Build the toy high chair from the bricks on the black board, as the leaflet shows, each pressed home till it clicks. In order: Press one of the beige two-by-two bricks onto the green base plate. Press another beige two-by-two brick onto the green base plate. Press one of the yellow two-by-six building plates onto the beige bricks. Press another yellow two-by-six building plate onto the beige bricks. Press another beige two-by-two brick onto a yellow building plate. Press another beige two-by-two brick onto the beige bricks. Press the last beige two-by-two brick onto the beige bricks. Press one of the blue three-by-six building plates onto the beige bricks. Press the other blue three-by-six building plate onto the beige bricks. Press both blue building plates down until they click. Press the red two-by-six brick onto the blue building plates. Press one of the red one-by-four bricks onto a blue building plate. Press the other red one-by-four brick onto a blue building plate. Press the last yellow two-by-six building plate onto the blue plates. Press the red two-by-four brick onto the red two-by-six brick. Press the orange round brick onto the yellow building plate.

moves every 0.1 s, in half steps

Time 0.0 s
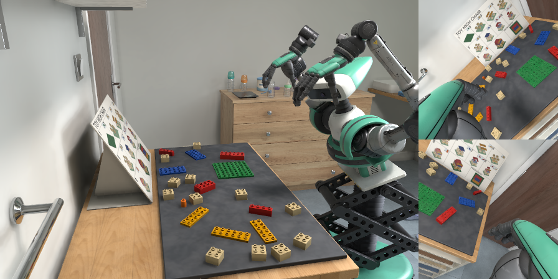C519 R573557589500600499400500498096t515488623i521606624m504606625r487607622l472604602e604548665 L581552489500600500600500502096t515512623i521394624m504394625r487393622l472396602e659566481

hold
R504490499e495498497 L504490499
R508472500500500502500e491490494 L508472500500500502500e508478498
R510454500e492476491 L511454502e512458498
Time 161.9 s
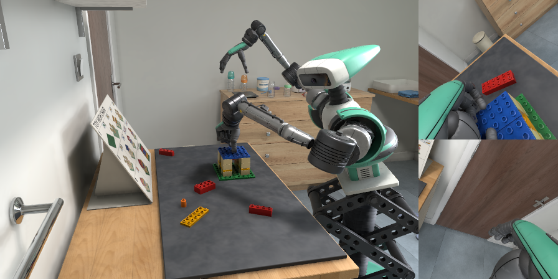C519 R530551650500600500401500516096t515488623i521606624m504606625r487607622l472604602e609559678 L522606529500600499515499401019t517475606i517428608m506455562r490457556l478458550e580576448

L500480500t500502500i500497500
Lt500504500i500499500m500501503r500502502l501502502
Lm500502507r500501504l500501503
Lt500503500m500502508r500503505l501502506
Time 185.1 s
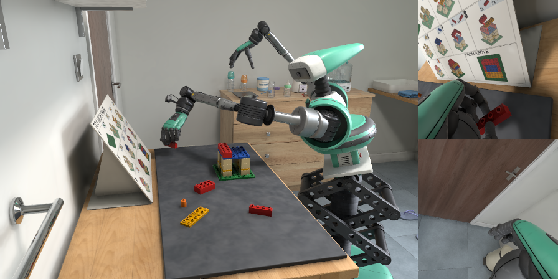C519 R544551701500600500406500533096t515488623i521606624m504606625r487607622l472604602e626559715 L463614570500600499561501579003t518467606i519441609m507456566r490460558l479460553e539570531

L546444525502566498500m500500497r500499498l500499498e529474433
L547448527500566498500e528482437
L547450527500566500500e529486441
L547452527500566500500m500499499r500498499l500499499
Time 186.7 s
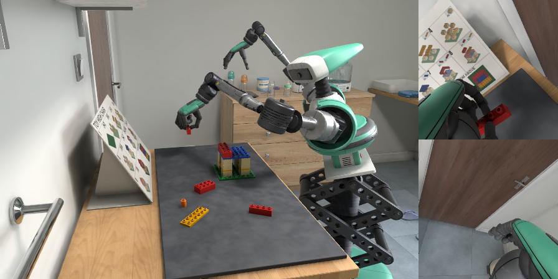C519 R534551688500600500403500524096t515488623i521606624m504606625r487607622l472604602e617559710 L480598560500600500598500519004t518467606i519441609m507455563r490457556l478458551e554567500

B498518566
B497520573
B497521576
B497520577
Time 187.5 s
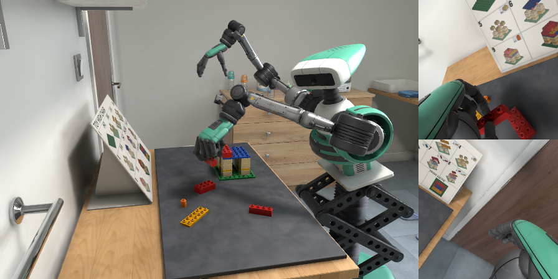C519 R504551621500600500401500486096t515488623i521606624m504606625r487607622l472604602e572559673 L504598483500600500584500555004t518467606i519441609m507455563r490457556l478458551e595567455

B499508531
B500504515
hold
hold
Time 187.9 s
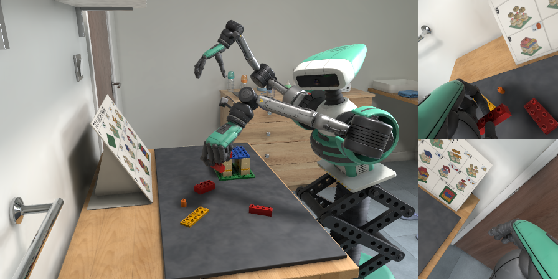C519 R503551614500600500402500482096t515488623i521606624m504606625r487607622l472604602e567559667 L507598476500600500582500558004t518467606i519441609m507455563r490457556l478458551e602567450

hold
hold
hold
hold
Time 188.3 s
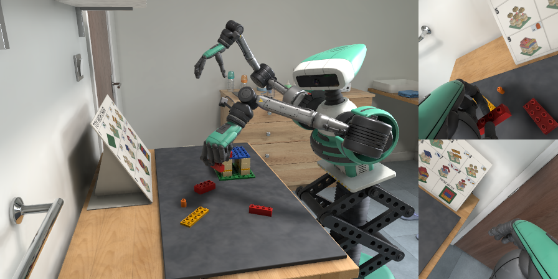C519 R503551614500600500402500482096t515488623i521606624m504606625r487607622l472604602e567559667 L507598476500600500582500558004t518467606i519441609m507455563r490457556l478458551e602567450

hold
L506496509500512500500
L512492518500528500500
L519488531500546500500i503519487
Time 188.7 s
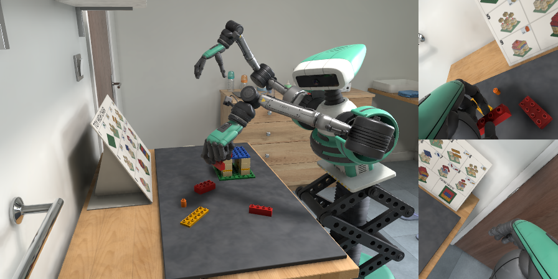C519 R503551614500600500402500482096t515488623i521606624m504606625r487607622l472604602e567559667 L508598477500600500586500551004t518467606i519441609m507455563r490457556l478458551e603567449

L524486538500558500500
L527486543500564500500
L527486543502566500500
L525486544502566500500e520508490
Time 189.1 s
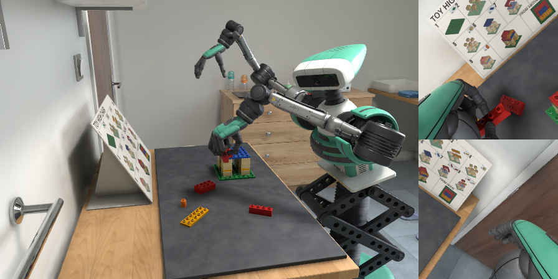C519 R503551614500600500402500482096t515488623i521606624m504606625r487607622l472604602e567559667 L514595487500600500600500504004t518467607i518441609m507455563r490457556l478458551e608570446

L526486546502566500500e513506493
L528488545500566500500e509502496
L527490543500566500500e502506498
L525490544502566500500
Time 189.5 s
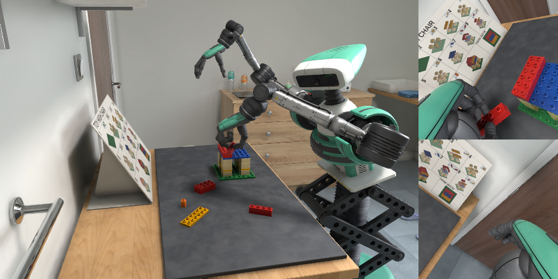C519 R503551614500600500402500482096t515488623i521606624m504606625r487607622l472604602e567559667 L519592496500600500591500458004t518467607i518441609m507455563r490457556l478458551e610571445

L525492544502566498500
L525496544500566498500
L525496544500566500500
L528500545500566500500
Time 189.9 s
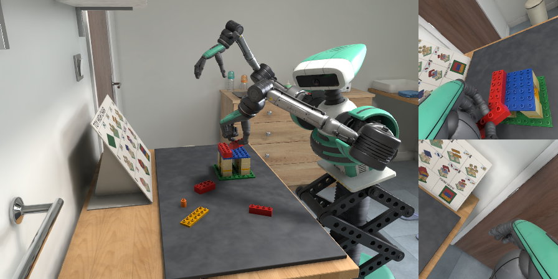C519 R503551614500600500402500482096t515488623i521606624m504606625r487607622l472604602e567559667 L524591504501600500567499425004t518467607i518441609m507455563r490457556l478458551e606573446

L528506545500566500500e468500515
L525520544500566498500e470504514
L522530538500560498500
L516540527500542498500
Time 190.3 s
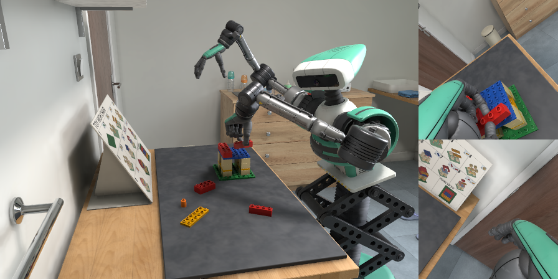C519 R503551614500600500402500482096t515488623i521606624m504606625r487607622l472604602e567559667 L530596513501600499523499403004t518467607i518441609m507455563r490457556l478458551e600574449

L509540512502520500500
L505528503
hold
hold
hold
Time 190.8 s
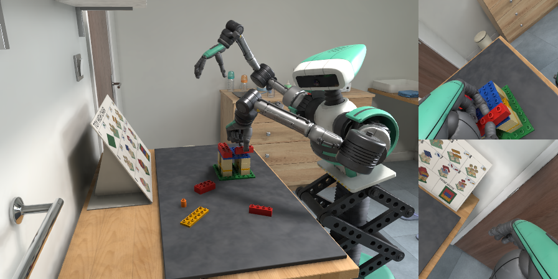C519 R503551614500600500402500482096t515488623i521606624m504606625r487607622l472604602e567559667 L530601514501600500518500402004t518467607i518441609m507455563r490457556l478458551e599577449

L492502502498508500500
L487504505496514501500
L489506504496512501500
L495504503
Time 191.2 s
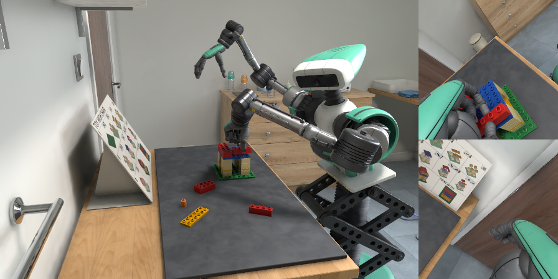C519 R503551614500600500402500482096t515488623i521606624m504606625r487607622l472604602e567559667 L528601515501600498511498401004t518467607i518441609m507455563r490457556l478458551e596577451

L498504498
L500504498
L500506500
L500508500
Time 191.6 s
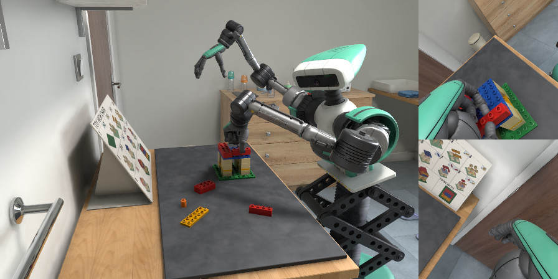C519 R503551614500600500402500482096t515488623i521606624m504606625r487607622l472604602e567559667 L528602515500600498511498401004t518467607i518441609m507455563r490457556l478458551e596577451

L500516500
L500524500
L502532500
L502532498
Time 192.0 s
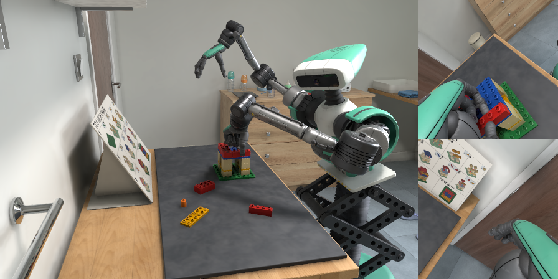C519 R503551614500600500402500482096t515488623i521606624m504606625r487607622l472604602e567559667 L528605515500600498511498401004t519467606i518441608m507455563r490457556l478458551e596578451

L502532500e504504497
L500528500t501482490i504518489
L500512498
L500504498
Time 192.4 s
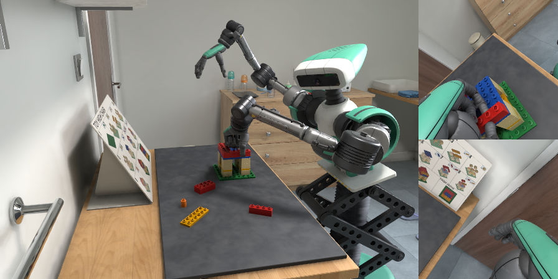C519 R503551614500600500402500482096t515488623i521606624m504606625r487607622l472604602e567559667 L528606515500600498511498401004t519467606i518441607m507455563r490457556l478458551e596578450

L500502500
hold
hold
hold
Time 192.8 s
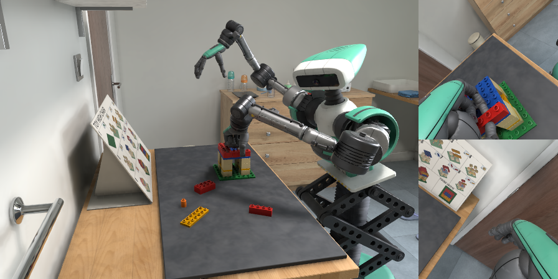C519 R503551614500600500402500482096t515488623i521606624m504606625r487607622l472604602e567559667 L528606515500600498511498401004t519467606i518441608m507455563r490457556l478458551e596578451

Lt501486493i503514493
L500502498t500495498i501505498
Lt500501500i500499500
Lt500502500
L500502500t500503500i500498500
Lt500503501i500498500
Lt500503500i499497500
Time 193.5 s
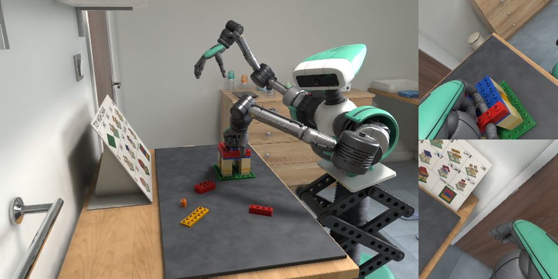C519 R503551614500600500402500482096t515488623i521606624m504606625r487607622l472604602e567559667 L528606515501600498511498401007t519470606i518440607m507455563r490457556l478458551e596578451

Lt500501500i499497500
L502498500i499497500
L500490500t500499500
L502480500
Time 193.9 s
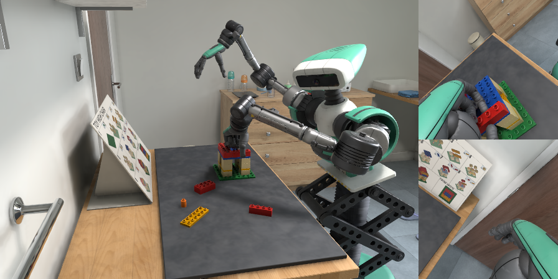C519 R503551614500600500402500482096t515488623i521606624m504606625r487607622l472604602e567559667 L528605515501600498511498401011t519471607i518436607m507455563r490457556l478458551e596578451

L501466496500496500500m500501503r500501502l500501502
L502458489500486500500t499500500m500501507r500501504l500501503
L504462473500464500500m500502507r500503505l501502506
L509474455500442500500t499500500m500500506r500501506l500500504e557490470
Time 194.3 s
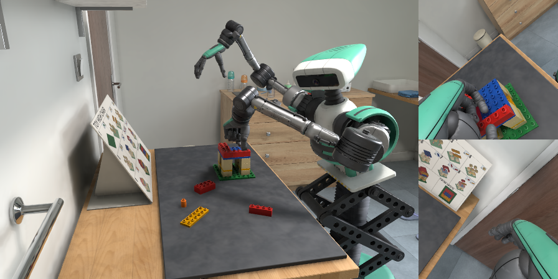C519 R503551614500600500402500482096t515488623i521606624m504606625r487607622l472604602e567559667 L528598512501600497522497403010t518471607i518435608m507457569r490459560l478460554e598576450

L511488445502432502500t499500500m500500505l500500502e570496465
L511498443502430502500r499499503l500500502e575502466
L511508445500430500500r500500502
L509510445500430500500r500500502
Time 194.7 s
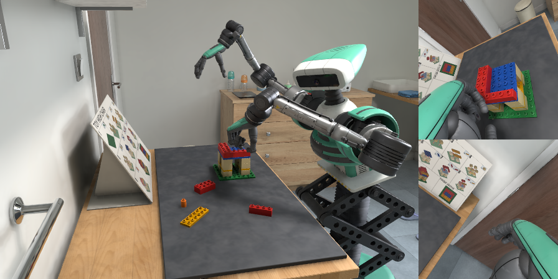C519 R503551614500600500402500482096t515488623i521606624m504606625r487607622l472604602e567559667 L530597501501600499566498425010t518471607i518435608m507457574r490459564l478460558e613576443

L509512445500430500500l500500501
L511514445500430500500r500500501
L511516447500428500500l501500501
L511518445500428500500
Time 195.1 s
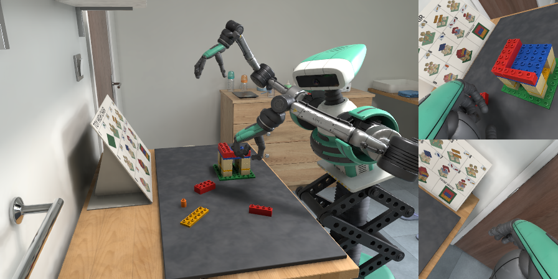C519 R503551614500600500402500482096t515488623i521606624m504606625r487607622l472604602e567559667 L532600489501600500594499466010t518471607i518435608m507457574r490459566l478460559e623578440

L509518445500430500500
L509520445500430500500l500501501
L509520447500430500500
L511522445498428500500e506500501
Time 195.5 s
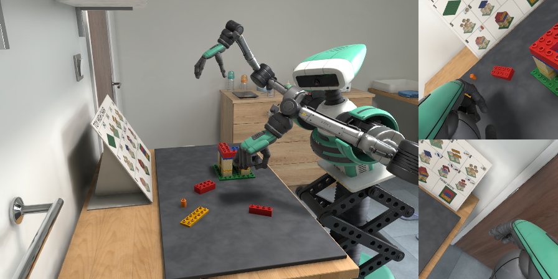C519 R503551614500600500402500482096t515488623i521606624m504606625r487607622l472604602e567559667 L534604478501600501599499515010t518471607i518435608m507457574r490459566l479461560e628580439

L511522445498428500500e500498500
L509522445500430500500e496498499
L509524447500430498500e488500500
L509524445500430498500e482498500
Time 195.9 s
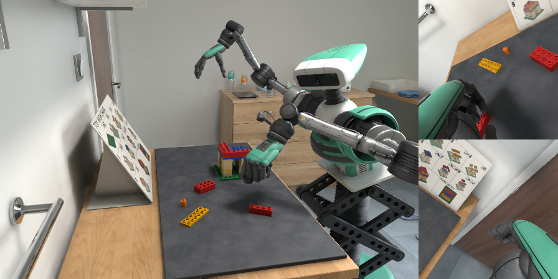C519 R503551614500600500402500482096t515488623i521606624m504606625r487607622l472604602e567559667 L536609467500600501579500561010t518471607i518435608m507457574r490459566l479461560e628580439

L509526445498428498500e480496500
L509526445498430500500e476496503
L509528453498438500500e477498505
L506528462500450500500e478500504
